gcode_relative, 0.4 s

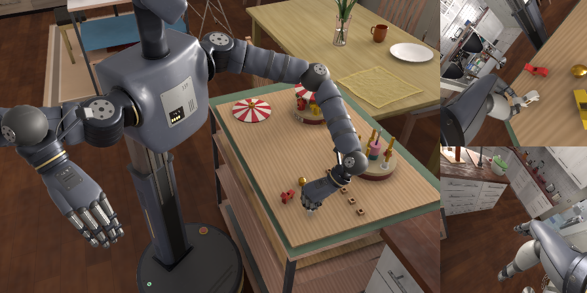R 305 -409 1329, 0 0 -100, 100 0 0, 96, tips 15 -12 123, 21 106 124, 4 106 125, -13 107 122, -28 104 102. L 497 175 936, 4 -5 -100, 74 67 0, 4, tips 15 -32 124, 16 -60 125, 6 -44 69, -10 -40 61, -21 -40 54. Base. Camera 796 -569 1903, -51 54 -67, 76 65 -5

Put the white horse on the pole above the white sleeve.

T2 G91 G1 X9.1 Y28.1 Z26.6 A-0.1 B-0.3 C16.0 S0.0
T2 M100 (middle) 0.1 -0.1 -3.3
T2 M100 (ring) 0.1 -1.2 -3.6
T2 M100 (little) -0.6 -0.5 -2.2
